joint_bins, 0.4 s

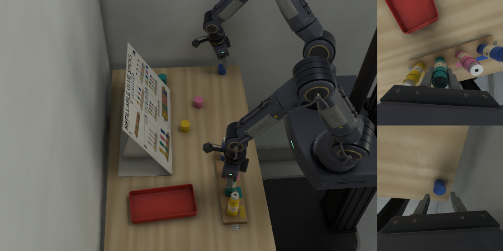R joints 20 37 -13 101 -27 48 -21, 364 -422 65, -26 -5 -96, 20 -98 0, 52. L joints -21 36 -23 115 -13 33 -10, 413 191 102, -1 0 -100, -39 -92 0, 33. Torso joints 557. Base. Camera 636 1059 1430, -6 -64 -77, -100 7 1

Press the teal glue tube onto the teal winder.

128 128 128 128 128 128 128 121 136 143 130 127 129 112 127 0 128 128 128 128
